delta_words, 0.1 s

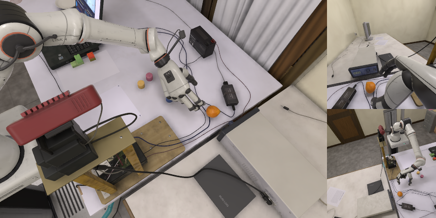R 143 706 446, 63 77 8, 13 0 -99, 85, tips 21 13 176, 34 119 178, 9 119 178, -14 57 94, -30 55 84. Camera 860, 0 89 46, 100 0 0

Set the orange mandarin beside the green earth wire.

R right 37 down 4 near 17 cw 2 tipright 1 open 1t500500500i500500500m500500500r500500500l500500500
